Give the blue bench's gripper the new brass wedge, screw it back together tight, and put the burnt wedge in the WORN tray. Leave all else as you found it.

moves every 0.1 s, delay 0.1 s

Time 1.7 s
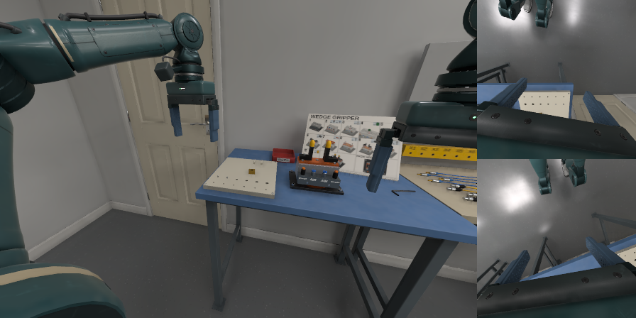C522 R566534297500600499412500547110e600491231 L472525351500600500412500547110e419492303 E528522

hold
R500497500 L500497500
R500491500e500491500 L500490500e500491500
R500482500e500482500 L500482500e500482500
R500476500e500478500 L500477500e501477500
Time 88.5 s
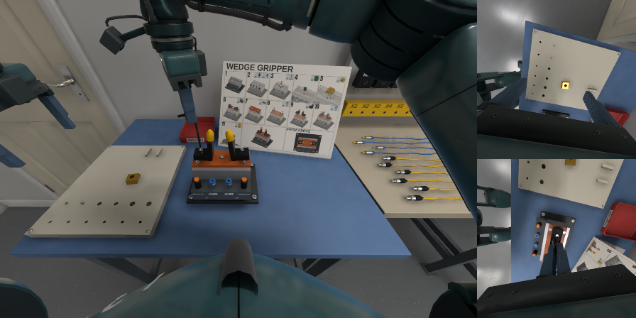C543 R475543329501600500470500595004e542500301 L404548315500600500500500600110e369518252 E500543

hold
R501500500500500500500
hold
R500504499500498500500
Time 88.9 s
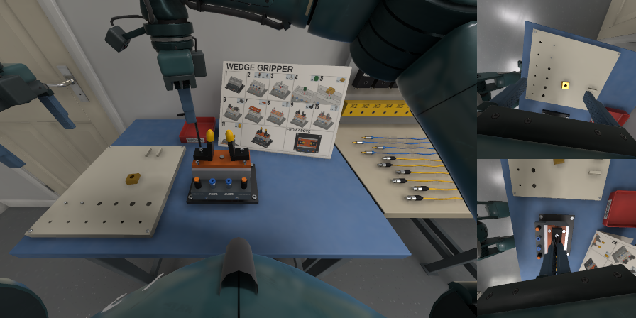C543 R474543329501600500474500596004e543500301 L404548315500600500500500600110e369518252 E500543

R500507499499495500500
R500509500499494500500
R500508500500492500500
R501504498500477499500
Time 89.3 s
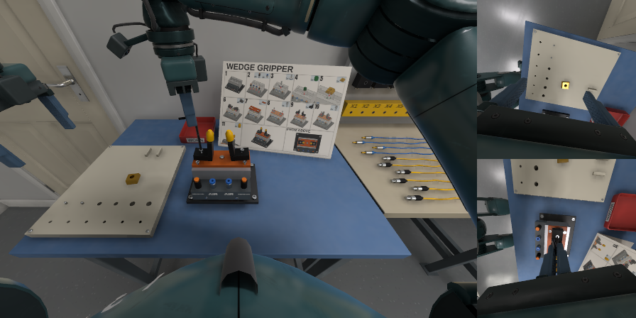C543 R474546328501600499467501594004e543502302 L404548314500600500500500600110e369518252 E500543

R502502498500460499500e502503502
R502502498500452500500
R503502498500450500500
R503501499500450499500
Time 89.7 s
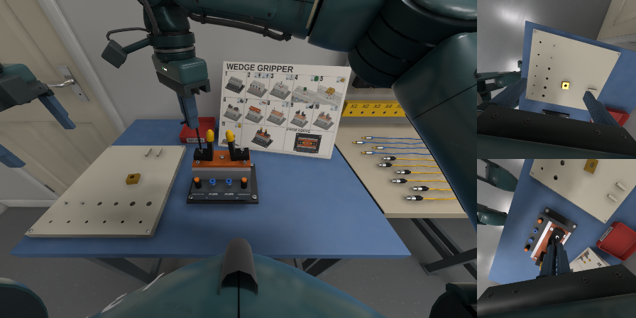C543 R475546327501600501420500560004e545504303 L404548315500600500500500600110e369518253 E500543

R503501499500450499500
R504501500500450499500
R504501501500450500500
R504501501500450500500
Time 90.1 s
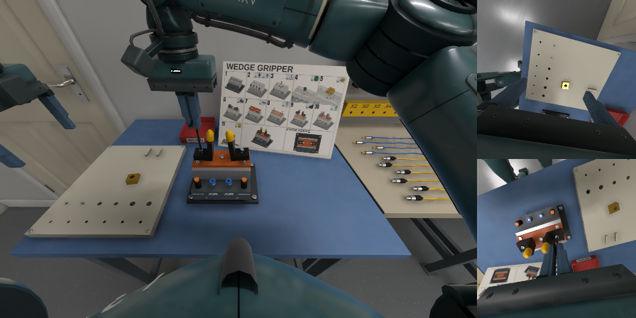C543 R476546327501600502400501499004e546506305 L404548315500600500500500600110e369518252 E500543

R503501502500450499500
R503501502500450499500e501504502
R502500502500457499500
R500495500500495500500
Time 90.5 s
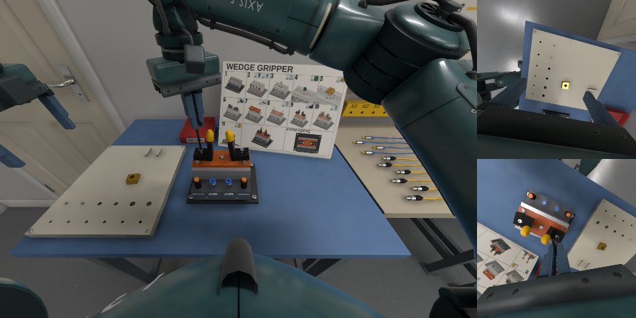C543 R478546328499600501433500425004e548509306 L404548315500600500500500600110e369518252 E500543

R499489498500536500500
R497491498500555500500
R496497498500558500500
R496500499500558500500
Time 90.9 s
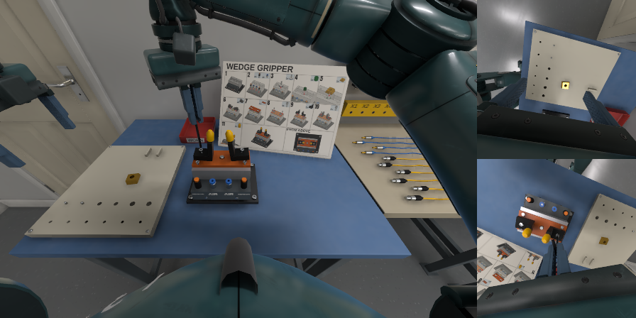C543 R477543327500600501406501467004e546506304 L404548315500600500500500600110e369518252 E500543

R497500500500558500500
R496499501500558501500e495490494
R496500502500558501500e495489494
R497500502500558501500
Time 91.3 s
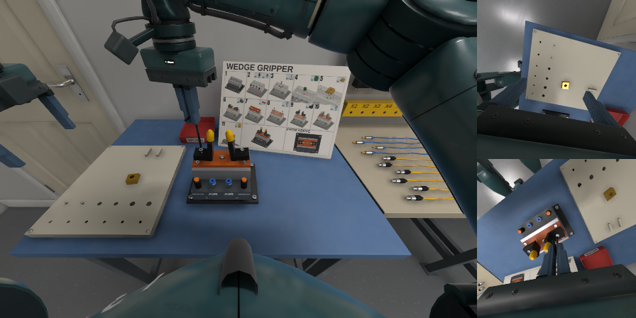C543 R475543327501600501414501551004e544502302 L404548314500600500500500600110e369518252 E500543

R498500503500558500500
R499500503500558500500
R499500504500558501500
R500499504500558501500
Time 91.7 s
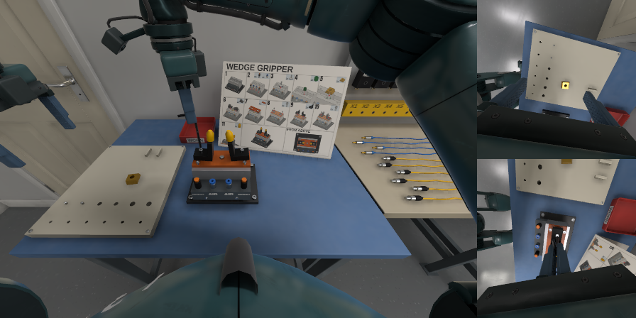C543 R474543329502600500484501599004e542499300 L404548315500600500500500600110e369518252 E500543

R500499504500558500500e497491493
R501500503500558500500e498490493
R502500503500558500500
R503500503500558501500
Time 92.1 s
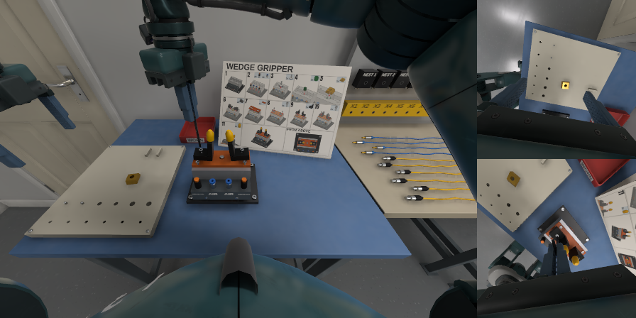C543 R475543330501600499566500575004e542495298 L404548314500600500500500600110e369518252 E500543

R503500502500558501500
R504499501500558500500
R504500500499554500500e500488491
R502500500500534500500
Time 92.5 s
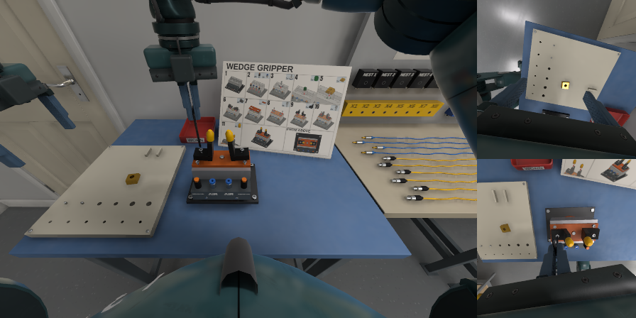C543 R476543331499600499600501499004e542491295 L404548315500600500500500600110e369518252 E500543

R500500500500512500500
hold
R500500500
R500500500500500500500
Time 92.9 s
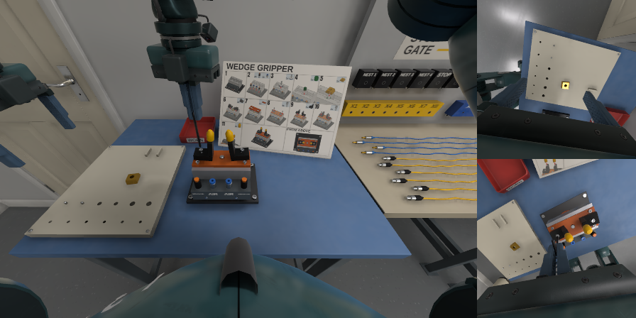C543 R476543331499600499598501479004e542490294 L404548314500600500500500600110e369518252 E500543

R500504500500502500500
R501508500
R501509500500499500500
R500507500500493500500
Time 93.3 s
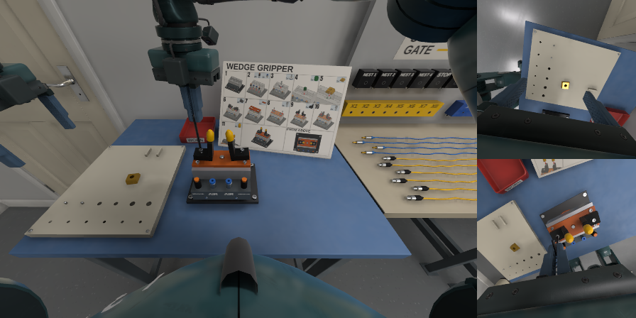C543 R477545331499600499597501477004e543491295 L404548315500600500500500600110e369518252 E500543

R498505500500474499500
R497502500500455499500
R497502499500445500500
R497502499500443500500
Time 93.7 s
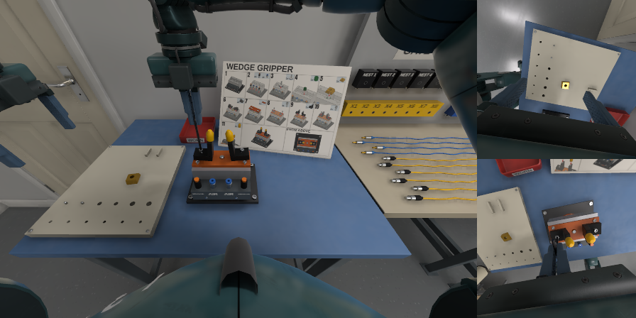C543 R476546331500600499597500524004e542494297 L404548315500600500500500600110e369518252 E500543

R497502498500443500500
R498502497500443500500
R499502497500443500500e501506505
R499502497500443499500
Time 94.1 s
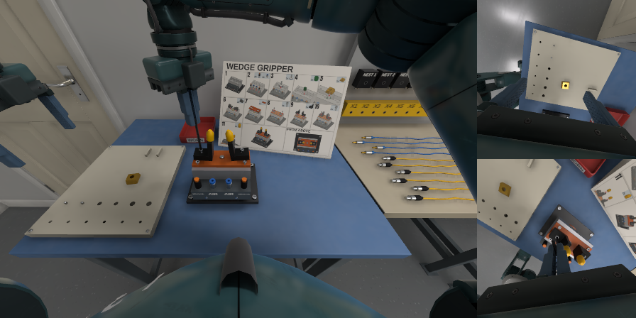C543 R475546330500600499547500589004e543498300 L404548315500600500500500600110e369518252 E500543

R500502496500443499500
R501502496500443499500
R502502497500443500500
R503502498500443500500
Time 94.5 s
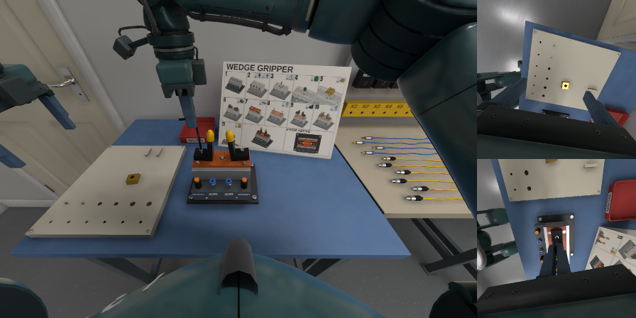C543 R474546328501600501464500593004e544502302 L404549315500600500500500600110e369519252 E500543

R503502498500443499500
R504502499500443499500
R504502499500443499500e504507504
R504502500500443499500e504506503
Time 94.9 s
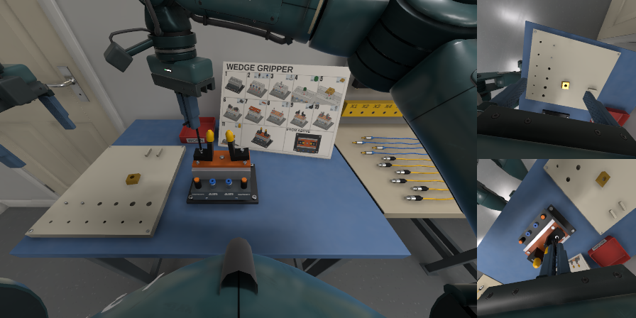C543 R476546327500600501406500535004e546505304 L404548315500600500500500600110e369519252 E500543

R504502501500443499500
R504502502500443499500
R504502503500443499500
R503502503500446499500
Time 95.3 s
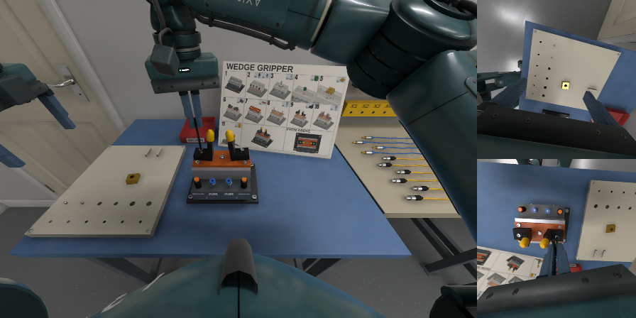C543 R477546327499600501412500453004e547508306 L404548315500600500500500600110e369518252 E500543

R502502502500466500500
hold
hold
hold
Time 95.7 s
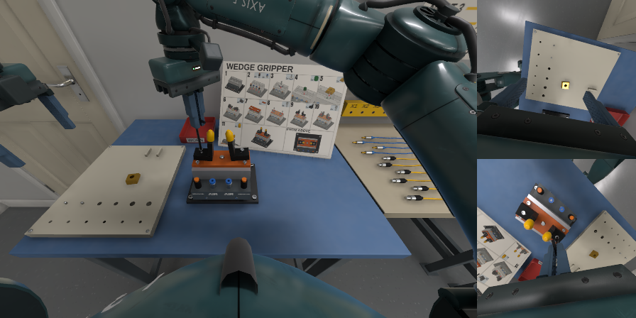C543 R478546328499600501437500422004e548510306 L404548315500600500500500600110e369518252 E500543

R500496500500499499500
R500491499500502499500 L502500501500500500460
R500490491501514500500 L510499502500500500460
R503492481501527500500e508488496 L521497504500500500460
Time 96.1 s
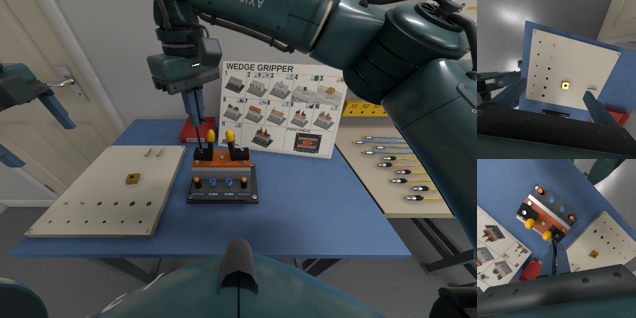C543 R478544327500600501434500425004e548508306 L405548315500600500500500600102e370517253 E500543

R515493474500533500500e523478492 L537495507500500501460
R528494472499534501500e536476490 L550493509500500501460
R543495475499534501500 L557491510500500501466
R552496479499534500500 L558491511500500501500e530468531
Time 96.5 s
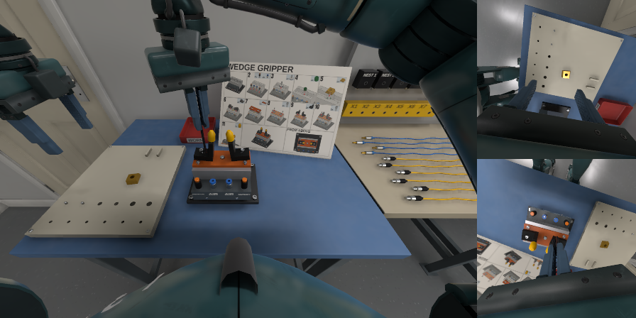C543 R486541316500600502407500464004e562500302 L422546318499600500500500600066e377507264 E500543

R555496483499534500500 L558492512500500501500e535468532
R557497486499534500500 L558492511500500502500e539471532
R558498490499534500500 L559492511500500502500e543475531
R558499492499534500500 L559493511500500502500e546479529
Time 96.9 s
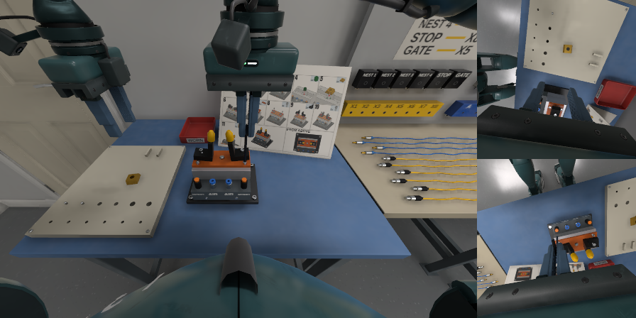C543 R510540309500600502401500514004e586498294 L447543323495600500501500600046e394494277 E500543

R558499494499534500500 L558495512500500502500e549482527
R557499495500534499500 L557496511500500502500e550486525
R555499496500534499500 L551500509e546492521
R551500498500534500500 L542505508500500501500e539497517
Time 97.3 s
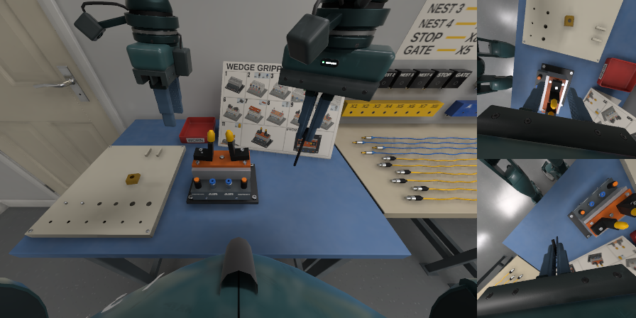C543 R534539306501600501421500561004e606500281 L472540327491600499500501600046e416488288 E500543

R546501499499534500500 L526510506e524501511
R541501500499534500500 L511512503
R536501500500533499500 L502509501500500500500
R531501501500533499500
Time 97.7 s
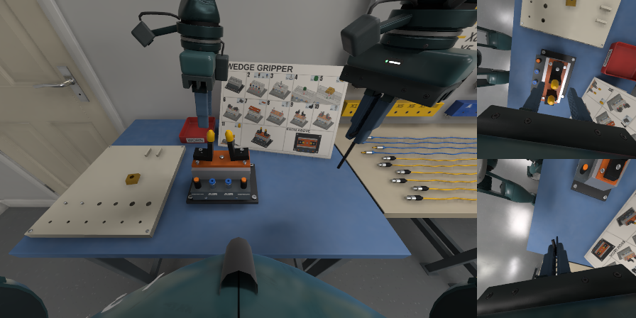C543 R554540306500600500462500592004e618506270 L482544329490600499500501600046e422488292 E500543

R527501502500534500500e512506483
R522502502500534500500e510504485
R515504502500534500500e506503490
R508506502500531500500
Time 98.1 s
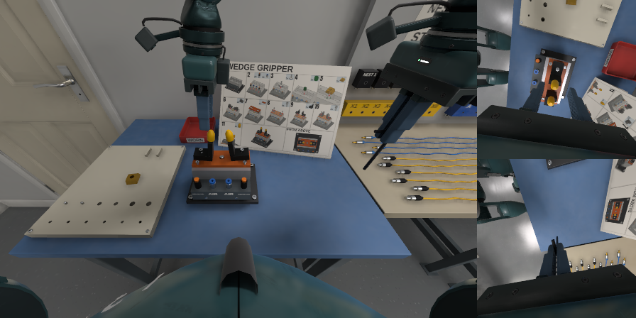C543 R565541306501600499512501599004e622508264 L482545329490600499500501600046e422489292 E500543

R503504501500519500500
R501501500
R500500500500501499500
hold
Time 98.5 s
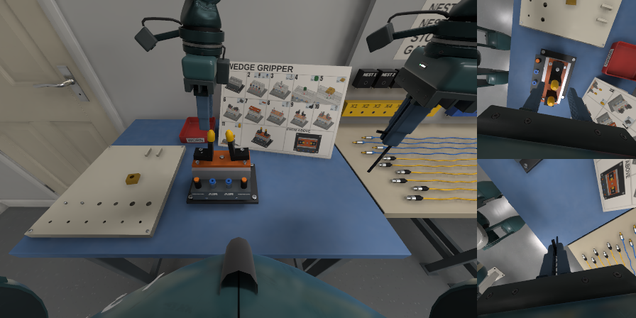C543 R566542307501600499535501594004e623509263 L482545329490600499500501600046e422488292 E500543

R500500500500500500500
L500502500
L501510499500501501500
L502520498500501502500
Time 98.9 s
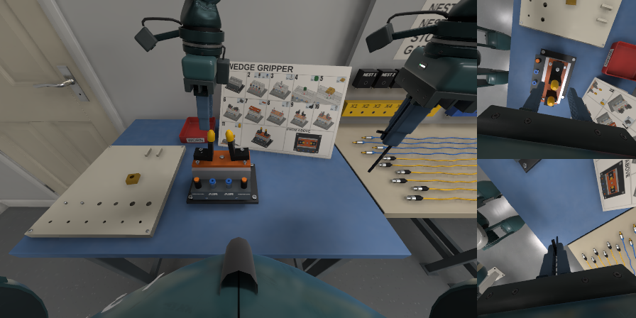C543 R566542307501600499535500594004e623509263 L482545329490600499501501600046e422489292 E500543

L502528499
L501531500500501501500e502507507
L498531500
L498527499500500501500
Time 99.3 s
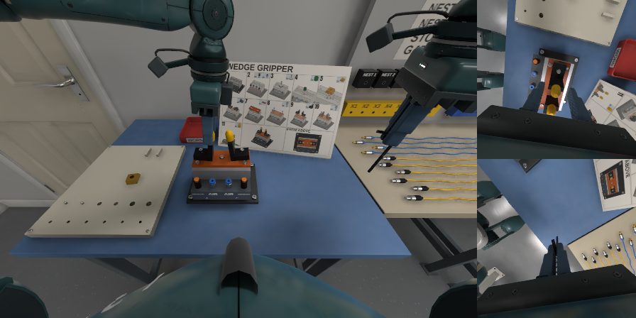C543 R566542307501600499535500594004e623509263 L483558329488599499502501600046e423492295 E500543

L498521500
L499515500
L499507500
L499502500
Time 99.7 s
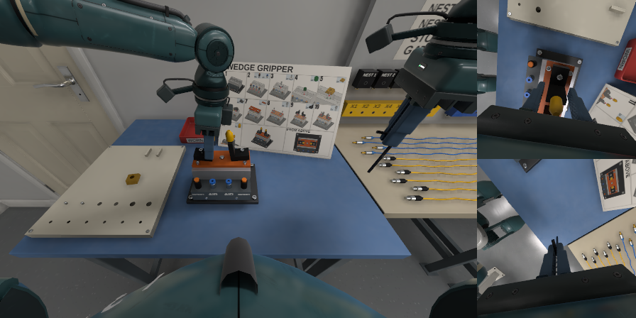C543 R566542307501600499535501594004e623509263 L482566329487599499502501600046e423495297 E500543

hold
L500500500500500500460
L500500500500500500460
L500500500500500500460
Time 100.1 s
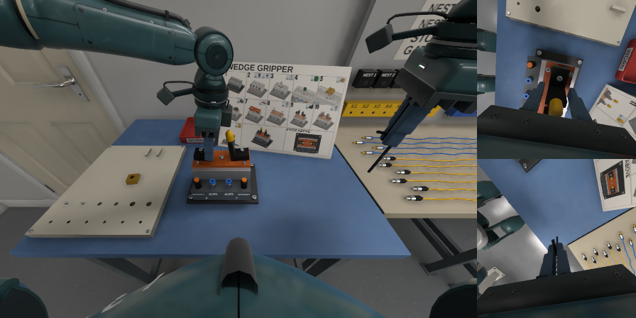C543 R566542307501600499535500594004e623509263 L482566329487599499502501600038e422495297 E500543

L500500499500500500467
hold
L500500500
L500499500
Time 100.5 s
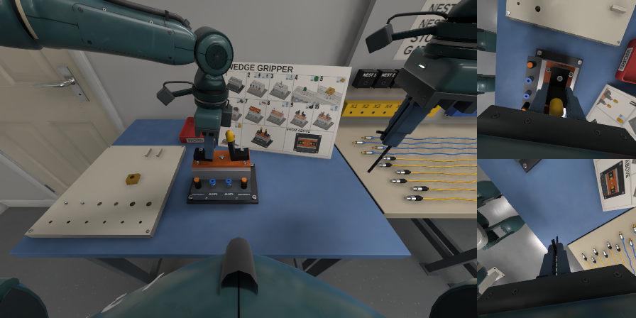C543 R566542307501600499535500594004e623509263 L482566328487599499502501600031e422495297 E500543

L500496500
L500492500
L501490500
L501491500
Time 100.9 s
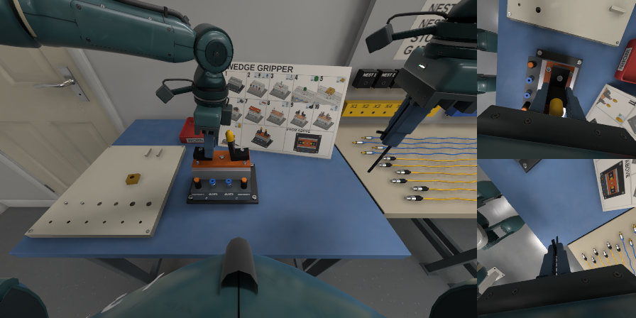C543 R566542307501600499535500594004e623509263 L482564328488599499502501600031e422495296 E500543

L501494500
hold
hold
hold
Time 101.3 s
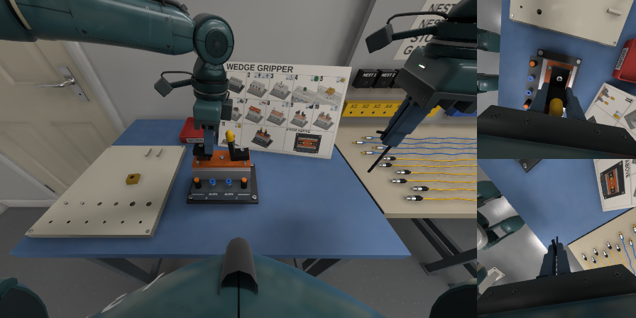C543 R566542307501600499535500594004e623509263 L482562328487599499502501600031e422494296 E500543

L489498496e490496493
L476497491500500499500e476495487
L460502484501500497500e457501480
L449510480500500496500e444508474
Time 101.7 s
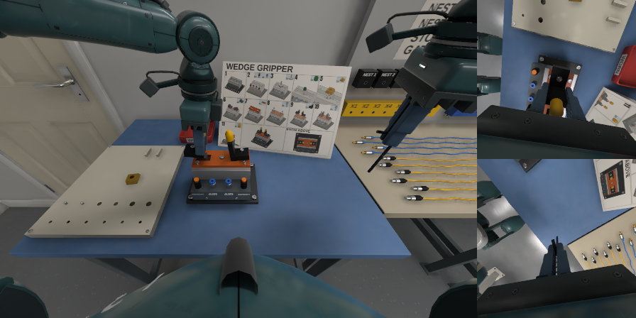C543 R566542307501600499535501594004e622509263 L472562325489599500502500600031e412493291 E500543

L445519479500500495500e441518471
L448527479500500495500e444525470
L456537482500500496500e453529474
L465541486500500497500e463534481
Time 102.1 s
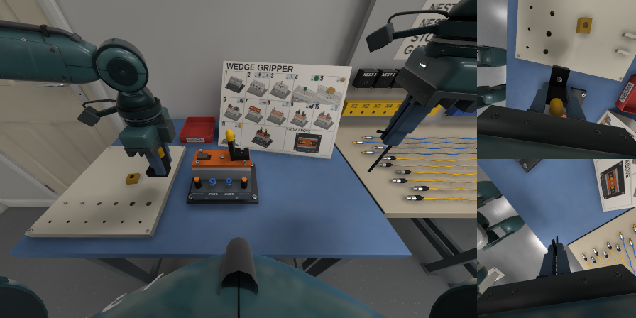C543 R566542307501600499535500594004e623509263 L450574316498600501502499600031e388503279 E500543

L478538491500500498500e476532491
L490531496
L497521499
L500513500
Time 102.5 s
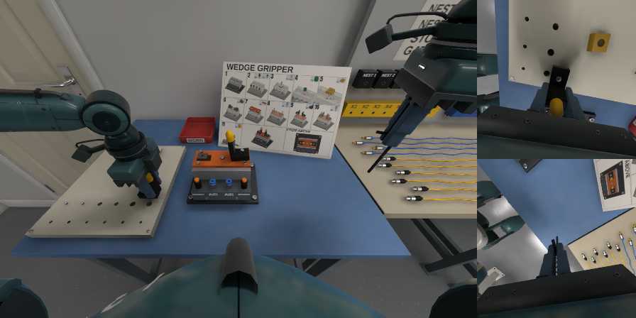C543 R566542307501600499535500594004e623509263 L444588314500600501502499600031e381513277 E500543

L500506500
hold
hold
L500502500500500500515
hold
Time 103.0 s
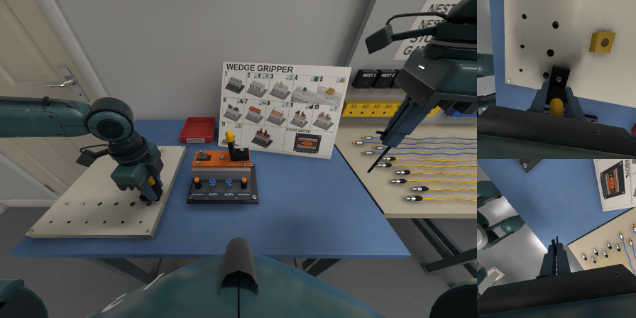C543 R566542307501600499535500594004e623509263 L444589314499600501502499600031e381514277 E500543

hold
hold
L500494500
L500483500
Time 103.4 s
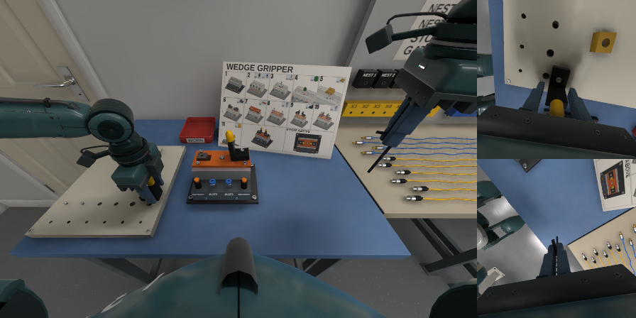C543 R566542307501600499535501594004e623509263 L444589314499600501502499600046e381514277 E500543

L500473500
L500467500
L505461501e504484495
L515454504499500499500e512478501
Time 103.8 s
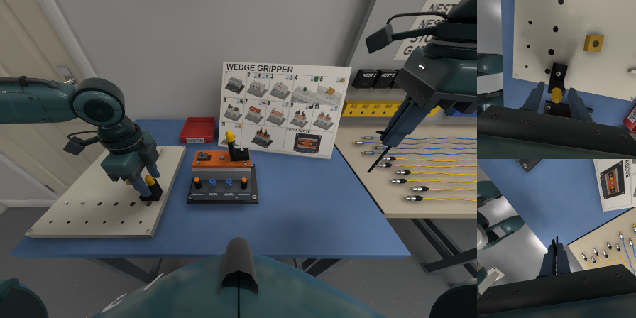C543 R566542307501600499535500594004e623509263 L444577314500600501502499600046e382509274 E500543

L527453508499500498500e521474509
L539457511500500498500
L549463514500500498500
L555469515500500497500
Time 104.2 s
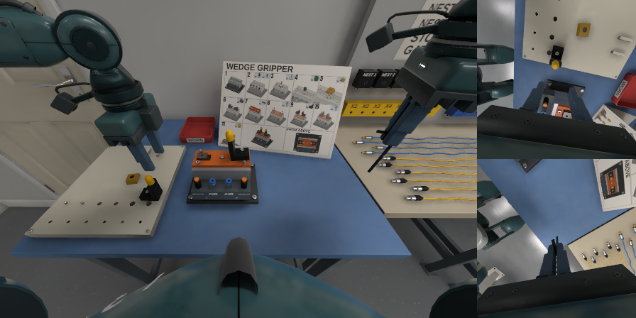C543 R566542307501600499535500594004e623509263 L458557318502600501502499600046e394498281 E500543

L557475516500500497500e546481524
L558479517500500497500e549484522
L556485517500500496500e547490520
L549492515e541496517
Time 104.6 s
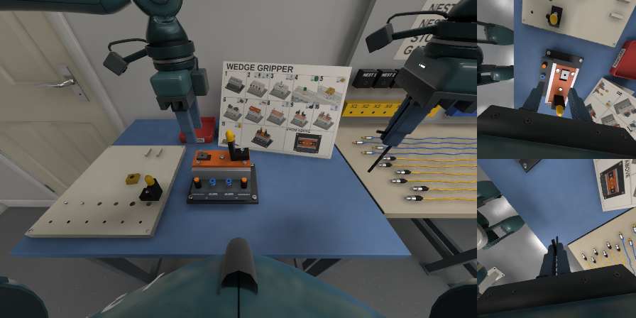C543 R566542307501600499535500594004e623509263 L483546325506600500502500600046e415491291 E500543

L536500511500500497500e530500512
L521507506
L508509503
hold
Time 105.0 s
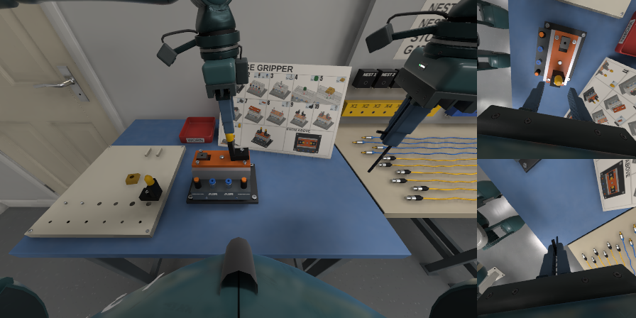C543 R566542307501600499535501594004e623509263 L496547328509600499502501600046e424492295 E500543

hold
hold
hold
L498509501500500499500
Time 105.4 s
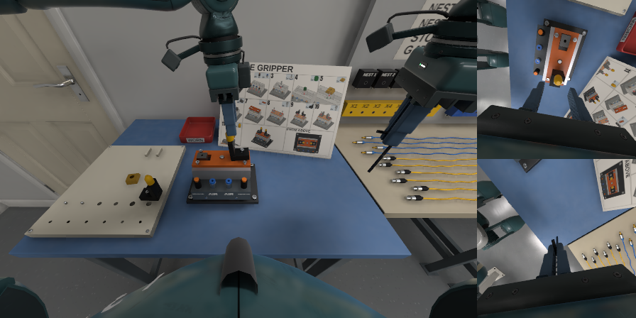C543 R566542307501600499535500594004e623509263 L496548328509600500502500600046e424492295 E500543

L496518501500500498500
L497525501500499498500
L499528501
L501527500500500499500e498508505
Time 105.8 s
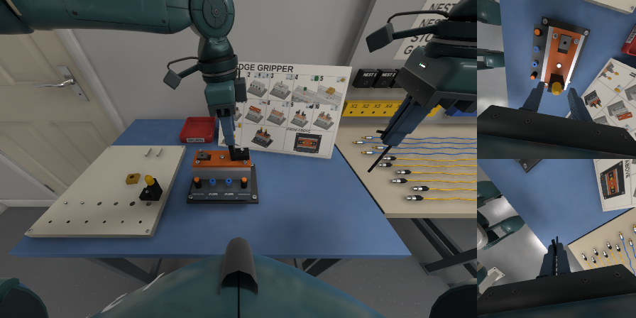C543 R566542307501600499535500594004e623509263 L495558329511599500501500600046e421496297 E500543

L502523500e500505504
L502517500
L501513500
hold
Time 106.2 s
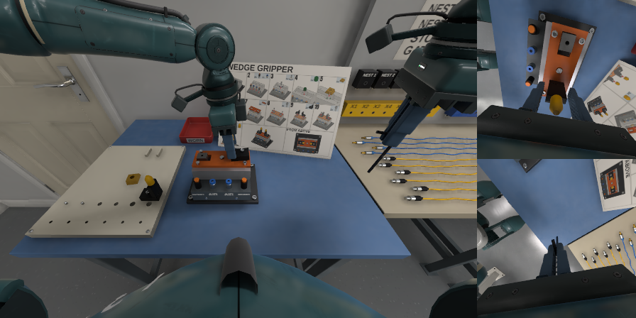C543 R566542307501600499535500594004e623509263 L496566329512599500501500600046e421499299 E500543

L500502500
hold
L500500500500500500460
L500500500500500500460
L500500500500500500460
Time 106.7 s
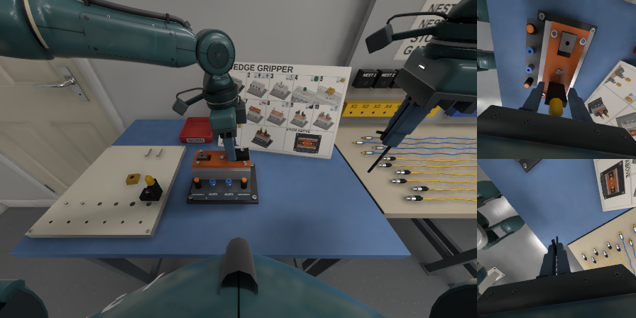C543 R566542307501600499535501594004e623509263 L496566329512599500501500600038e421499299 E500543

L500500500500500500462
hold
hold
L500498500
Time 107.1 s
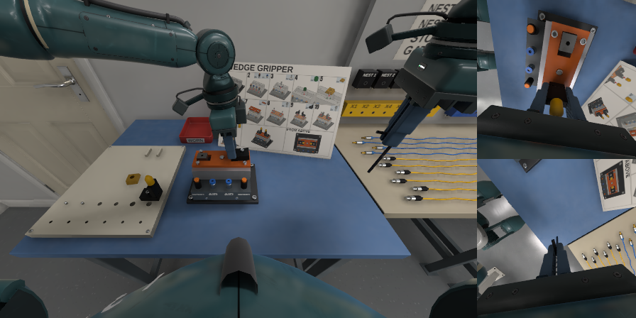C543 R566542307501600499535500594004e623509263 L496566329512599500501500600031e421499299 E500543

L500494500
L500490500
L500490500
L499493500
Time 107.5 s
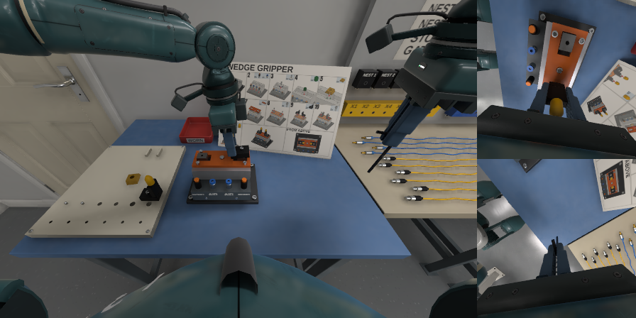C543 R566542307501600499535500594004e623509263 L496563329512599500501500600031e421498298 E500543

hold
L500498500
hold
hold
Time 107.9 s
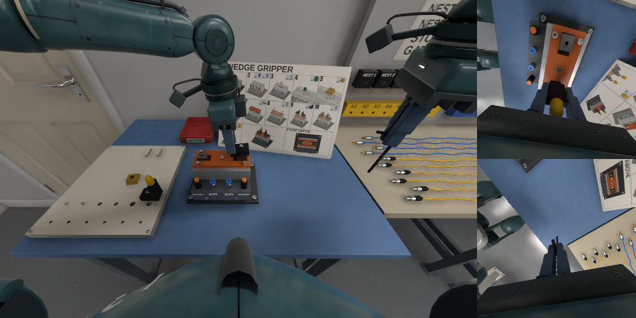C543 R566542307501600499535500594004e623509263 L496562329512599500501500600031e421498298 E500543

L490497500
L478495500e482498491
L462494501500500501500e471499486
L449496501500500502500e463502483
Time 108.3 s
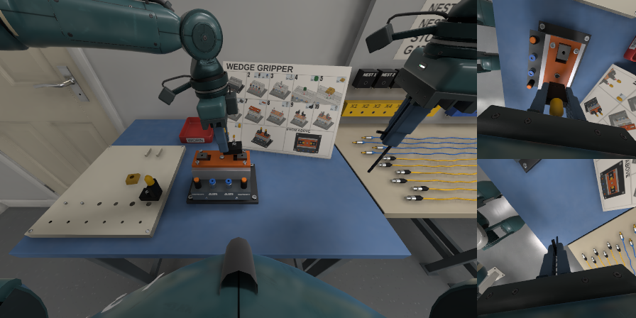C543 R566542307501600499535501594004e623509263 L487560329511599500501500600031e414497295 E500543

L443501501500500503500e459506480
L441506500500500504500e461509479
L441511500500500504500e464512479
L442516501500500505500e466514480
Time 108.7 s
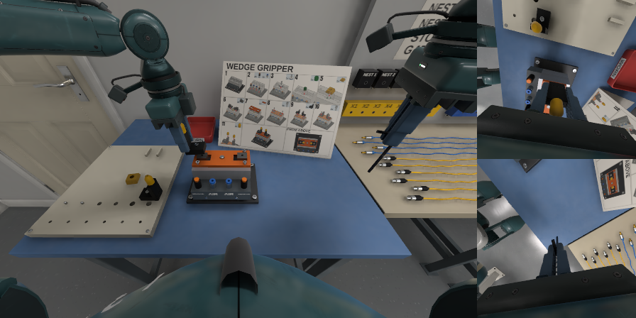C543 R566542307501600499535501594004e623509263 L461563329507600500501500600031e396501286 E500543

L445524501500500505500e470518482
L450531501500500504500e474520484
L461537501500500503500e480519488
L473539500500500503500
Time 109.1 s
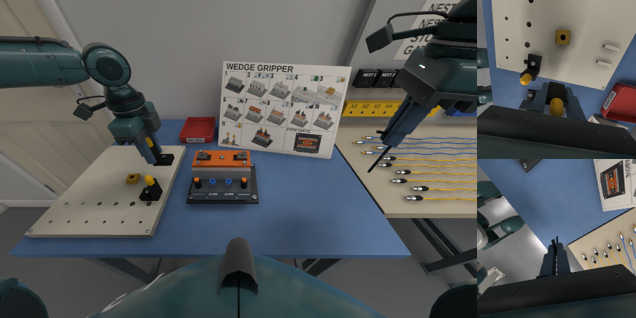C543 R566542307501600499535500594004e623509263 L440576330502600500501500600031e385509279 E500543

L485534500
L493525500
L498517500e497512502
L500511500e497512502
